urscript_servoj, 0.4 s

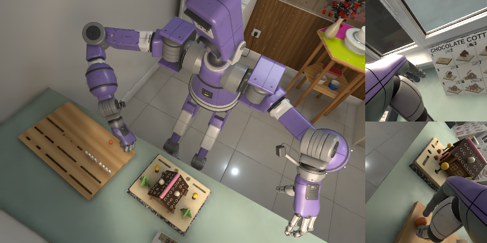R joints 113 72 -122 118 94 -25 -52, 399 -205 38, 21 -3 -98, 13 99 0, 10, tips 15 29 125, 15 65 126, 6 43 74, -10 40 66. L joints 100 69 -31 109 62 -114 50, 463 399 396, 0 0 -100, -86 -50 0, 96, tips 15 12 123, 21 -106 124, 4 -106 125, -13 -107 122. Torso joints 436. Base. Camera 802 145 1057, -55 -16 -82, -47 87 14
servoj([1.9776, 1.2526, -2.1253, 2.0660, 1.6474, -0.4436, -0.9150]) # right
rq_move(229) # right
set_thumb([0.015, 0.029, 0.125]) # right
set_index([0.015, 0.065, 0.126]) # right
set_middle([0.006, 0.043, 0.074]) # right
set_ring([-0.010, 0.040, 0.066]) # right
servoj([1.7434, 1.1970, -0.5480, 1.9108, 1.0816, -1.9966, 0.8705]) # left
rq_move(0) # left
set_thumb([0.015, 0.012, 0.123]) # left
set_index([0.021, -0.106, 0.124]) # left
set_middle([0.004, -0.106, 0.125]) # left
set_ring([-0.013, -0.107, 0.122]) # left
set_torso([0.436])
set_base([0.000, 0.000, 0.0000])

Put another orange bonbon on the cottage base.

rq_move(254) # right
set_thumb([0.015, 0.036, 0.124]) # right
set_index([0.016, 0.055, 0.125]) # right
set_ring([-0.010, 0.040, 0.065]) # right
